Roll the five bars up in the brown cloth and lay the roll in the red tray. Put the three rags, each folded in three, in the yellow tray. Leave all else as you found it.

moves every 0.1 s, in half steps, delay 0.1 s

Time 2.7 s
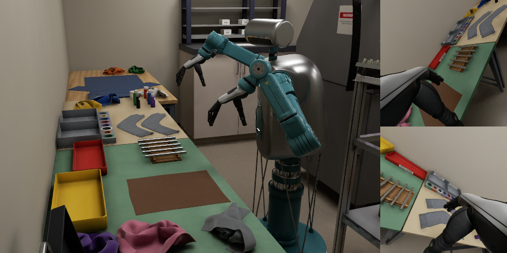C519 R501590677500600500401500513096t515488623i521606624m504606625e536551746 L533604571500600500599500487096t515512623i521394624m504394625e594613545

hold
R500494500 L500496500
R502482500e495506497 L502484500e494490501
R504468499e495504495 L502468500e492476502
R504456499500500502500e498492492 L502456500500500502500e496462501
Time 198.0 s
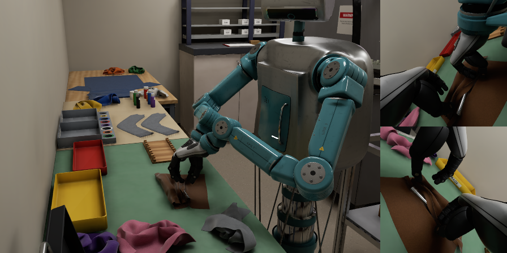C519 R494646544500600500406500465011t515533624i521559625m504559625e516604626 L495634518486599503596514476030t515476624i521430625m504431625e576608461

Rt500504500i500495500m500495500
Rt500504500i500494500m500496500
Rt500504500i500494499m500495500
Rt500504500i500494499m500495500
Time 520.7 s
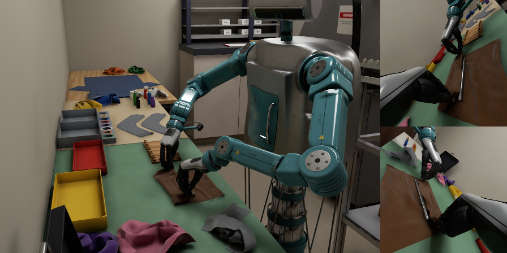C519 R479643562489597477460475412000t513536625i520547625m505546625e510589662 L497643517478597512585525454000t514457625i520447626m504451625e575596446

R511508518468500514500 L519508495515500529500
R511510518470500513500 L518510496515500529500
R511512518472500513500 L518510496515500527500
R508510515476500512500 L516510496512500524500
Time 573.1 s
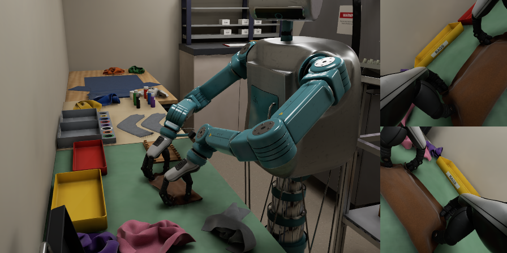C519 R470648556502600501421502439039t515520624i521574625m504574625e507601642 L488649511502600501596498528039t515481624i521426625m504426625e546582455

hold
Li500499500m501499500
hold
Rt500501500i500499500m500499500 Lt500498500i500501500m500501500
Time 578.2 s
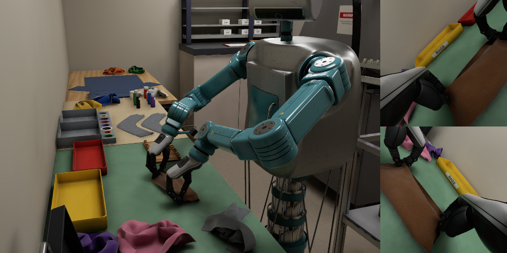C519 R471646558502600501421502439000t515544621i517557625m503553623e507600644 L490646511503600501596497528000t516456622i517442625m504448623e546581454

R503486503 L507486502
R503486503t504523488 L504486501
R503488503i503478490m501492496 L504486501
R502492501
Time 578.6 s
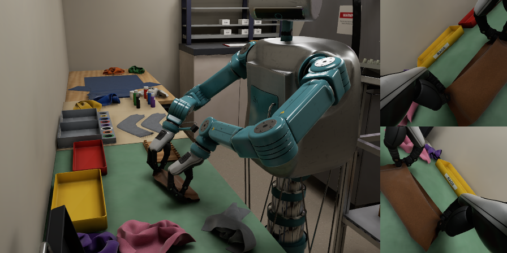C519 R472643558502600501421502439000t515545622i516558625m503554624e507599644 L491643512503600501596497528000t516456622i517442625m504448623e546580453

R502494500 L502496501
Rt501523488m501493497 L500498500
L500498500
hold
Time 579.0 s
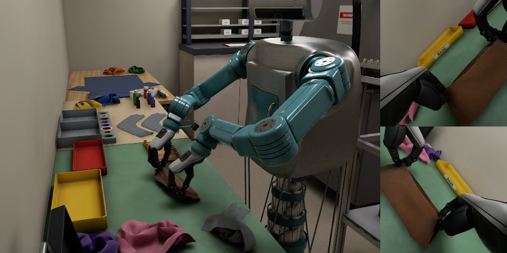C519 R473642559502600501421502439000t519545622i524557625m504551623e507599645 L492642512503600501596497528000t516456622i517442625m504448623e546580453

hold
R500500502 L500498500
R502498501 L502496501
R505494503 L505494503
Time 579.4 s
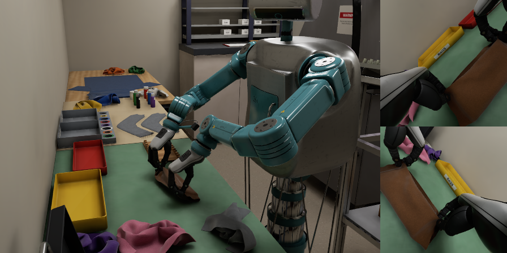C519 R473642559502600502421502439000t519545622i524557625m504551623e507599645 L492642512503600501596497528000t516456622i517442625m504448623e546580453

R507492504 L507492502
R509490504 L509490504
R511490504e496492507 L511488504
R511488504 L511488504
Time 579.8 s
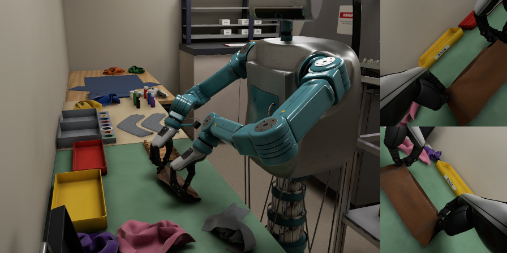C519 R474640559502600501421502439000t519545622i524557625m504551623e507598645 L493640513503600501596497528000t516456622i517442625m504448623e546579453

R510488506 L511488504
R510488506 L511488504
R512490505 L509488504
R511490504t500523488 L509488504
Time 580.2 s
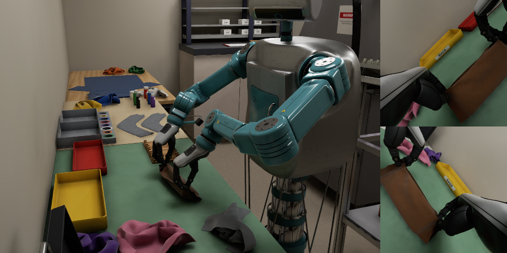C519 R477638560502600502421502439000t519545622i524557625m504550623e506597647 L496638513503600501596497528000t516456622i517442625m504448623e546579452

R507490502 L509490504
R505492503 L507492502
hold
hold
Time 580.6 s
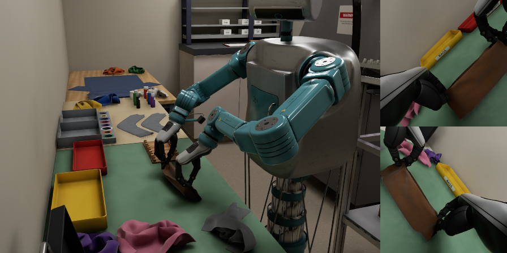C519 R478636561502600501421502439000t519545622i524557625m504550623e507597648 L497636514503600501596497528000t516456622i517442625m504448623e546578452

hold
hold
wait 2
R502498500 L500498500
R502496500 L502496501
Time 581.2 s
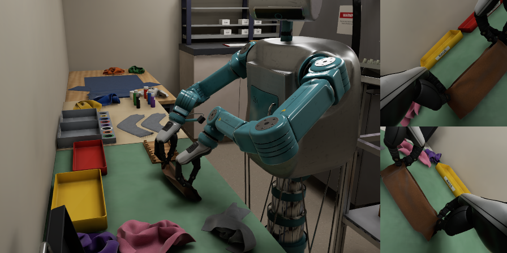C519 R478636561502600502421503439000t519545622i524557625m504550623e507597648 L497636514503600501596497528000t516456622i517442625m504448623e546578452

R502494501 L502492501e496490499
R505490503 L504490501
R505488503 L505488503
R505488503 L507488502
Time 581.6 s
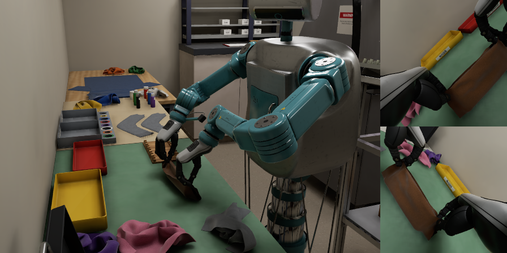C519 R479635561502600501421502439000t519545622i524557625m504550623e507597648 L498635514503600501596497528000t516456622i517442625m504448623e546577452

R505486503 L505486503
R505486503 L505486503
R507486502i495478490 L507486502
R507488502t501523488 L507486502
